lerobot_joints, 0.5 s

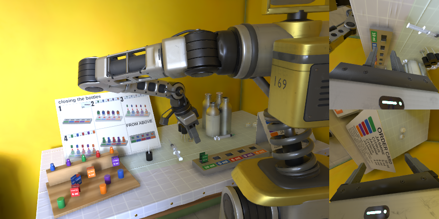R joints 36 57 -33 114 58 -87 -62, 467 -290 981, 36 7 -93, 91 17 37, 110. L joints 68 67 -99 127 -110 51 -17, 326 175 887, 9 -36 -93, 98 20 2, 37. Torso joints 474. Base. Camera -532 367 1293, 94 -9 -31, -11 -99 -4
{"right_j1.pos": 36.2, "right_j2.pos": 57.1, "right_j3.pos": -33.5, "right_j4.pos": 113.5, "right_j5.pos": 57.9, "right_j6.pos": -87.3, "right_j7.pos": -62.2, "right_grip.pos": 100, "left_j1.pos": 67.9, "left_j2.pos": 67.1, "left_j3.pos": -98.7, "left_j4.pos": 126.9, "left_j5.pos": -109.7, "left_j6.pos": 51.1, "left_j7.pos": -17.1, "left_grip.pos": 34, "t1.pos": 474.1, "forward.pos": 0.0, "left.pos": 0.0, "turn_left.pos": 0.0}

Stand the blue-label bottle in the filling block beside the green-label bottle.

{"right_j1.pos": 36.3, "right_j2.pos": 57.1, "right_j3.pos": -33.5, "right_j4.pos": 113.5, "right_j5.pos": 57.9, "right_j6.pos": -87.4, "right_j7.pos": -62.2, "right_grip.pos": 100, "left_j1.pos": 69.0, "left_j2.pos": 85.9, "left_j3.pos": -98.6, "left_j4.pos": 121.6, "left_j5.pos": -90.8, "left_j6.pos": 53.7, "left_j7.pos": -59.3, "left_grip.pos": 36, "t1.pos": 473.8, "forward.pos": -0.2, "left.pos": 0.0, "turn_left.pos": 0.0}
